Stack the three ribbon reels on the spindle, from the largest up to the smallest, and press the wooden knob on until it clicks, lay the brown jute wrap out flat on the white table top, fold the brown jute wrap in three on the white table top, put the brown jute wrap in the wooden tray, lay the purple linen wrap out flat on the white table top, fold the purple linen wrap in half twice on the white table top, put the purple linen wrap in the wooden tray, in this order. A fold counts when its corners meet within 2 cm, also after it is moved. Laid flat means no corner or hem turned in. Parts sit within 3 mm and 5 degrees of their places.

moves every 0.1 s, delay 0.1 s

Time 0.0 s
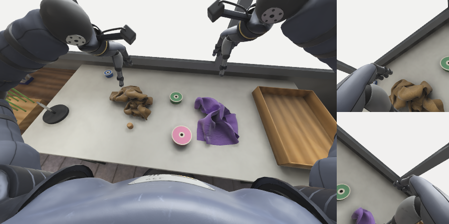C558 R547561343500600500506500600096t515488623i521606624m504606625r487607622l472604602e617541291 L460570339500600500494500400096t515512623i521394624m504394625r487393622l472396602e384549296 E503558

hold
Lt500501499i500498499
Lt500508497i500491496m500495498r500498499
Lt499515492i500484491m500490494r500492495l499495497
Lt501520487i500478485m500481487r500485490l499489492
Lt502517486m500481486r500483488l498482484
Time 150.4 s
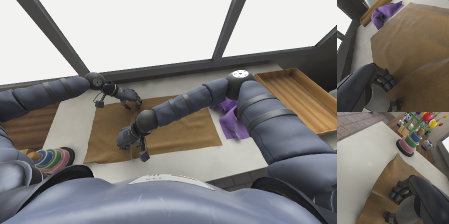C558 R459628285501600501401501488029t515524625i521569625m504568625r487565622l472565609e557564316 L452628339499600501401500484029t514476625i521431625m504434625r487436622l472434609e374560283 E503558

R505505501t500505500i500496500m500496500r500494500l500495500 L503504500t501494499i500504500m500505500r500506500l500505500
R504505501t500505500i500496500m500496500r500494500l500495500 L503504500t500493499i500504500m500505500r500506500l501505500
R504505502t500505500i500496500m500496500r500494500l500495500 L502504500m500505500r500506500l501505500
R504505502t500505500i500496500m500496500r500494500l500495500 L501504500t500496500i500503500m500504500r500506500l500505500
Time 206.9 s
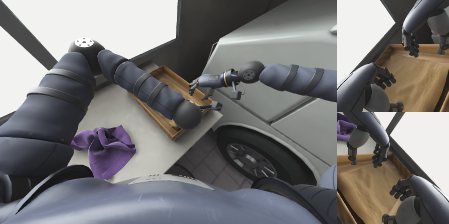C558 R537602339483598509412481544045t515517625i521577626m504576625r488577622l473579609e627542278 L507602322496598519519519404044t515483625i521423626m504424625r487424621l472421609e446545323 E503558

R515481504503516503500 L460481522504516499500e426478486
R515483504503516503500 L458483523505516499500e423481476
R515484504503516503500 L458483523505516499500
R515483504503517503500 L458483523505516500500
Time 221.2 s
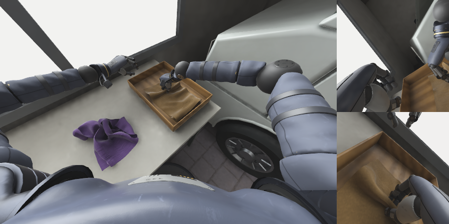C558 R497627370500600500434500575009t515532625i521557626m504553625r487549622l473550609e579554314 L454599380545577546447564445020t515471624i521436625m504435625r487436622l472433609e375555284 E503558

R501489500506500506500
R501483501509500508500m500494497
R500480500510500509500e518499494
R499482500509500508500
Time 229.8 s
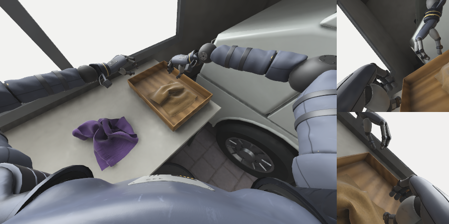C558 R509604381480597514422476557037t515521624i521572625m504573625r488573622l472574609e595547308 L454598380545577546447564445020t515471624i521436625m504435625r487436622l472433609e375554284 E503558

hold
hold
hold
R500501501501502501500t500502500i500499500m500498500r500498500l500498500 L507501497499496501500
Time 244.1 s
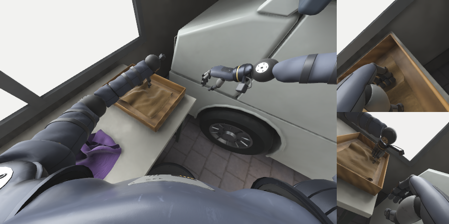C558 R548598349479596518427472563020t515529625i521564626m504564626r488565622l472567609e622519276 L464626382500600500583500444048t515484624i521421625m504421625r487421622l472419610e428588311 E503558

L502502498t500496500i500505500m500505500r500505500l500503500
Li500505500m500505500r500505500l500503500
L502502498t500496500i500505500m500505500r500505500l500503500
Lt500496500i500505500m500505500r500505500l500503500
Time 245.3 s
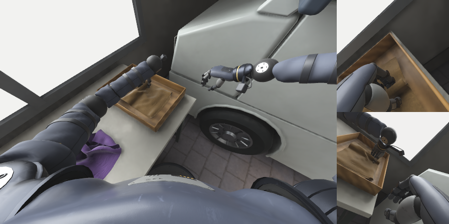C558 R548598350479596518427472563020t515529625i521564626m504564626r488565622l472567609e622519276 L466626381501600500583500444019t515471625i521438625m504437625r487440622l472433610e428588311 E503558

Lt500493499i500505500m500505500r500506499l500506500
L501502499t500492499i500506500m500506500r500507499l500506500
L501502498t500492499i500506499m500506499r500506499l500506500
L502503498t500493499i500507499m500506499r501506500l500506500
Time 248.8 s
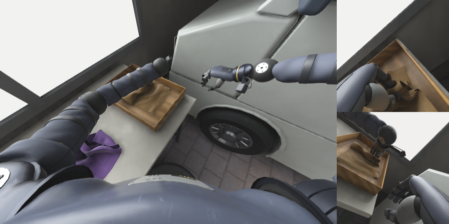C558 R548598349479596518427472563020t515529625i521564626m504564626r488565622l472567609e622519276 L468621378489599508582514444002t516464624i522447626m504447626r487449622l471448609e429585313 E503558

Lt499515500i499482499m500483499
Lr501492498l501492499
Li500496500m500497500r501494499l501494499
Lt500501500
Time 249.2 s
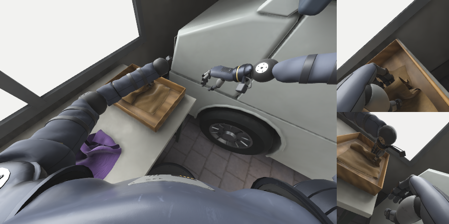C558 R548598349479596518427472563020t515529625i521564626m504564626r488565622l472567609e622519276 L468621378489599508582514444034t515477624i521428625m504428625r487431622l472430610e429585313 E503558

Lr500498500
Ll500499500
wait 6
L500497500
L499484500
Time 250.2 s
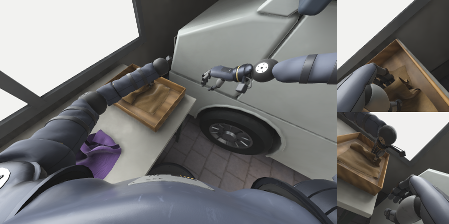C558 R548598349479596518427472563020t515529625i521564626m504564626r488565622l472567609e622519276 L468621378489599508582514444034t515478624i521429625m504429625r488428622l472426609e429585313 E503558

L498471501e493477509
L494471500502505502500e485474508
L491477500503510504500
L488485501504513504500
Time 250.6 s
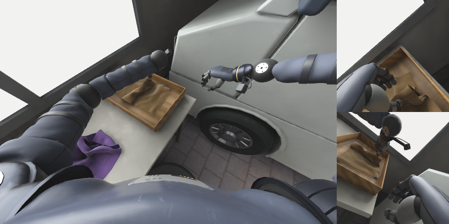C558 R548598349479596518427472563020t515529625i521564626m504564626r488565622l472567609e622519276 L466611378487599510578517440034t515477624i521429625m504429625r488428622l472426609e426578315 E503558

L487488502505515504500
L487490501505515505500
L487490501505514505500
L489492500504512504500
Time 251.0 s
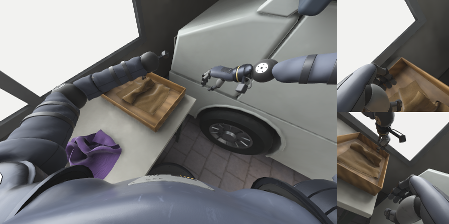C558 R548598349479596518427472563020t515529625i521564626m504564626r488565622l472567609e622519276 L460605380483596521562527426034t515478624i521429625m504429625r488428622l472426609e415575313 E503558

L492495500502508502500
L496497501501504501500
hold
hold
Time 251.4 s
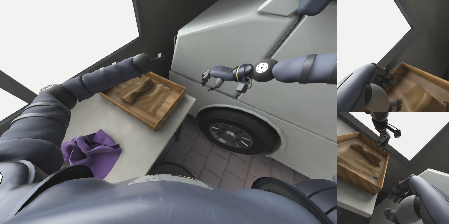C558 R548598349479596518427472563020t515529625i521564626m504564626r488565622l472567609e622519276 L458603380483595525553531421034t515477624i521429625m504429625r488428622l472426609e408574310 E503558

hold
L497507511502495501500t500496500i500504500m500504500r500505500l500504500
L493516523504489503500i500505500m500505500l500505500e518503508
L492522528505487505500t500496500i500505500m500505500r500505500
L493525527506487505500t500496500i500504500m500504500r500503500l500504500
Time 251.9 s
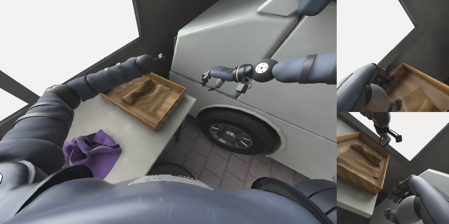C558 R548598350479596518427472563020t515529625i521564626m504564626r488565622l472567609e622519276 L456607385479594526559534426028t515475624i521432625m504432625r487432622l472429609e412574312 E503558

L495532518504491503500t500498500i500501500m500501500
L497535508t501492498i500505499m500502499
L498530502t500498500i500502500m500501500
L499521500t501492498i500505499m500503499
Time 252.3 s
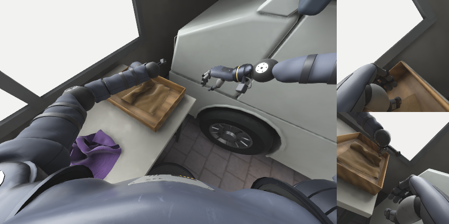C558 R548598349479596518427472563020t515529625i521564626m504564626r488565622l472567609e622519276 L453620393470591528566541437021t515471624i521435625m504435625r488435622l472433609e421580313 E503558

L500510500t500501500i501500500m499500500
Lt500503501i500498500
Lm500499501
hold
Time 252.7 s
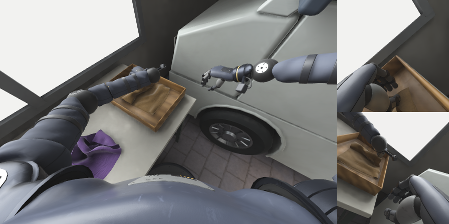C558 R548598349479596518427472563020t515529625i521564626m504564626r488565622l472567609e622519276 L453625394471591528566541437016t516468623i521438625m504436625r488435622l472433609e422582312 E503558

hold
Lt499502501
hold
L498501500
L491501504t499503500e495496500
L484501509e492494500
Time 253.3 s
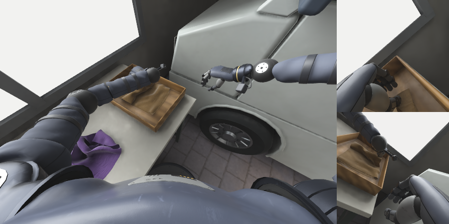C558 R548598349479596518427472563020t515529625i521564626m504564626r488565622l472567609e622519276 L453625394471591528566541437019t515470625i521436625m504436626r488435622l472433609e421582312 E503558

L480501511
L480501511
L480499511
L482495510
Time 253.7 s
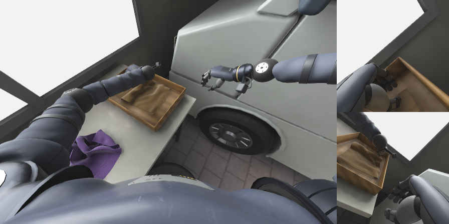C558 R548598349479596518427472563020t515529625i521564626m504564626r488565622l472567609e622519276 L445625398471591528566541437020t515471624i521436625m504436626r488435622l472433609e418580312 E503558

L489479506
L498462502
L510457496t500499500e498482506
L520462491e502484506
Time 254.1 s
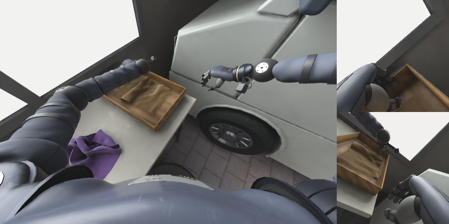C558 R548598349479596518427473563020t515529625i521564626m504564626r488565622l472567609e622519276 L441616400471591528566541437021t515472624i521436625m504436626r488435622l472433609e415576312 E503558

L526474488e508491506
L526486488e511497505
L516495492e508499503
L505499497
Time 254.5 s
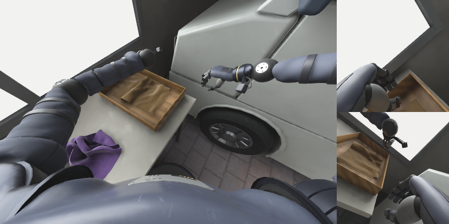C558 R548598349479596518427472563020t515529625i521564626m504564626r488565622l472567609e622519276 L450604396471591528566541437020t515471624i521436625m504436626r488435622l472433609e418572315 E503558

hold
hold
L505501497500505500500
L511501493500509500500
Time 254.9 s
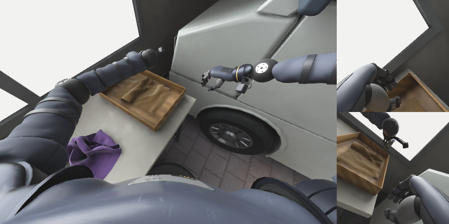C558 R548598349479596518427472563020t515529625i521564626m504564626r488565622l472567609e622519276 L452604395471591528566541437020t515471624i521436625m504436626r488435622l472433609e419572315 E503558

L515501489500513500500
L517501487500516499500
L518501486500517499500
L518502486500517500500
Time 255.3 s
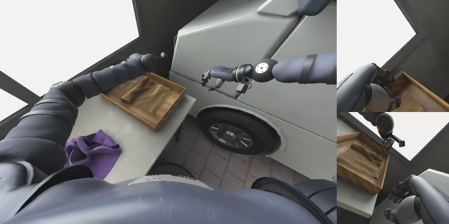C558 R548598349479596518427472563020t515529625i521564626m504564626r488565622l472567609e622519276 L458605391477591533553541425020t515471624i521436625m504436626r488435622l472433609e414573313 E503558

L519502486500518500500e486498494
L520502486500518500500
L519501486500517500500
L519502486500517500500
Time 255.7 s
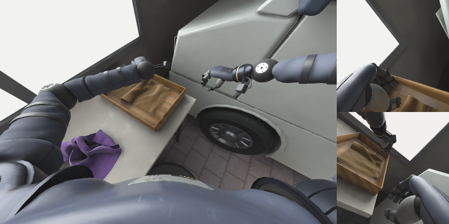C558 R548598349479596518427472563020t515529625i521564626m504564626r488565622l472567609e622519276 L467605385486591539531541414020t515471624i521436625m504436626r488435622l472433609e408573310 E503558

L519501486500518500500
L519501486499518499500
L518502487499517499500
L517502488500517500500e490496495
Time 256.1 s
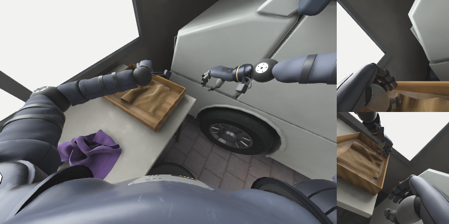C558 R548598349479596518427472563020t515529625i521564626m504564626r488565622l472567609e622519276 L476606379497591540507540409020t515471624i521436625m504436626r488435622l472433609e403573307 E503558

L517504488500517500500e489495495
L517506489500517500500
L519515488500512500500
L522525487500506499500
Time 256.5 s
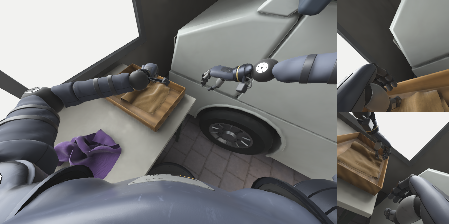C558 R548598349479596518427472563020t515529625i521564626m504564626r488565622l472567609e622519276 L484608374507591540483540410020t515471624i521436625m504436626r488435622l472433609e399572305 E503558

L518532490500503499500
L511533494e509517498
L505527497
L501518499
